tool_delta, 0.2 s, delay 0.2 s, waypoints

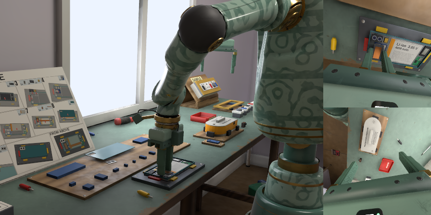R 230 158 1558, 0 100 0, -100 0 3, 110. L 26 381 1012, 0 100 0, 51 0 86, 23. Camera 415, 1 20 98, 100 -5 0

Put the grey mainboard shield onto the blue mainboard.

R500500500 L501500503500500500497
